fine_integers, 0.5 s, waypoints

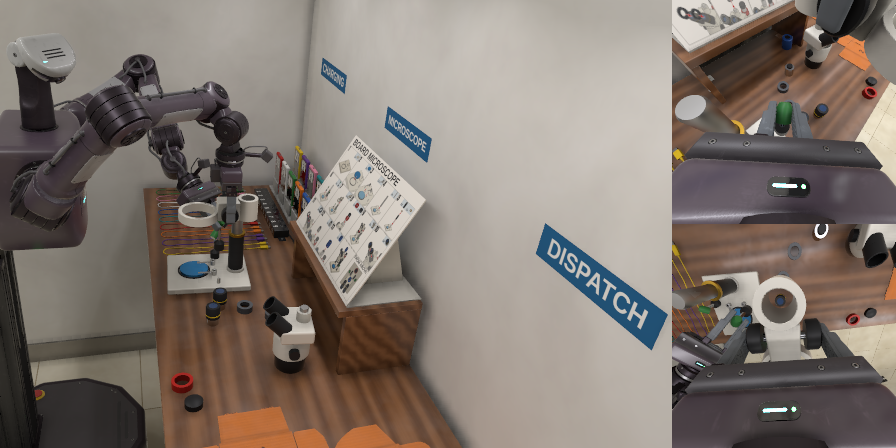R 475 -156 309, -1 1 -100, -5 -100 -1, 92. L 472 -53 213, 52 -63 -57, -77 -63 -1, 20. Base. Camera 256 -1435 942, 33 83 -45, 94 -31 11
47454,-15566,30905,-31344,771,84,9183,47224,-5277,21263,22446,-10699,11705,2044,0,0,0

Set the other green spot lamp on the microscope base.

47421,-15669,31084,-31328,777,87,7548,47274,-5110,15494,22448,-10700,11710,846,0,10,-3
